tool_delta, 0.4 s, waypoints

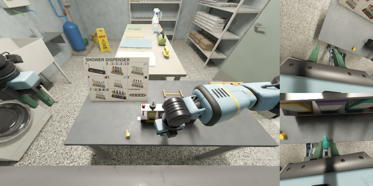R 121 475 161, 1 100 1, 98 -1 18, 21. L -358 278 198, 1 100 1, 99 -1 16, 42. Base. Head 0 48. Camera 1332, 0 74 67, 100 0 0

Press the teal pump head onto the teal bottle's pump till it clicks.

R513513409500500457479
